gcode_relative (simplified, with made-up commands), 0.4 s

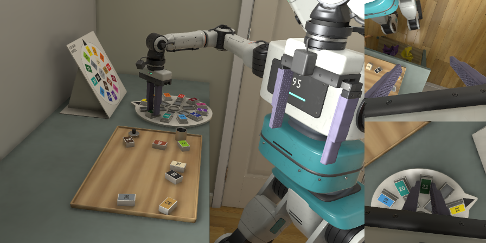R 329 -508 35, 0 0 -100, 38 -92 0, 26. L 319 222 285, 0 0 -100, 0 100 0, 128. Base. Camera 760 633 551, -40 -82 -41, -91 40 8

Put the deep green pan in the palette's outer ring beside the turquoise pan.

T1 G91 G1 X0.0 Y0.0 Z-2.1 A0.0 B0.0 C0.0 S22.0
